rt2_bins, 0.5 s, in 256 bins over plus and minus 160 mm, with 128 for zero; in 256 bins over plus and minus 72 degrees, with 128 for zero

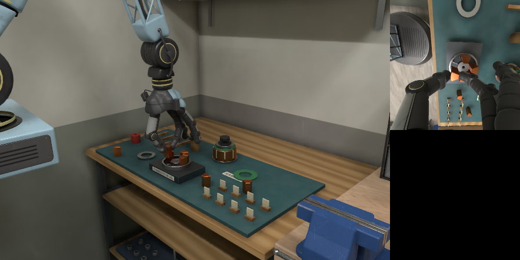R 535 17 114, 4 0 -100, 100 5 4, 15, tips 0 -21 175, 30 94 176, 0 17 178, -30 94 176. Camera -25 -826 497, 59 74 -32, 78 -63 -3

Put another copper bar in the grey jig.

0 128 128 112 128 128 128 254 128 128 128 128 128 128 128 128 128 128 128 128
